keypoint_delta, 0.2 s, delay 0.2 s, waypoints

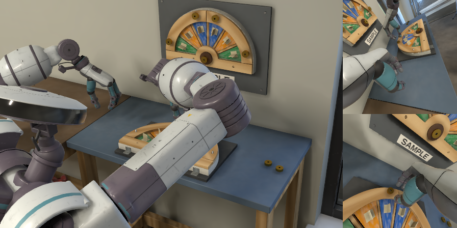R 7 821 1487, 1 100 1, 65 -2 76, 31, tips 22 33 154, 34 83 155, 9 85 154. L -303 806 1586, 0 100 1, -99 0 10, 32, tips 22 -32 154, 34 -84 155, 9 -84 155. Camera 1755, -2 48 88, 100 5 0

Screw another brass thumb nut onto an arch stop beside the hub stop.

R594504432505500490490500511t500499500i500501500m500500500 L502500500496499499505499498t500500500i500500500m500500500
